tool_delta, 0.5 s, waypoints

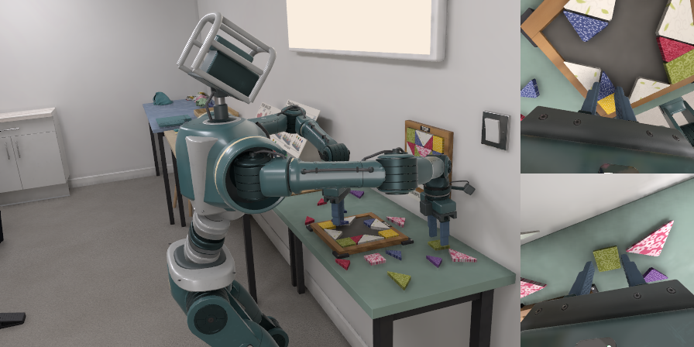R 454 597 1227, 6 100 2, 18 0 -98, 50. L 199 588 1385, 0 100 0, -49 0 -87, 28. Base. Camera 628, -2 29 96, 100 8 0

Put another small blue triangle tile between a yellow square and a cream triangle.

R499500512499500500485 L498499504500500500515 B500500500
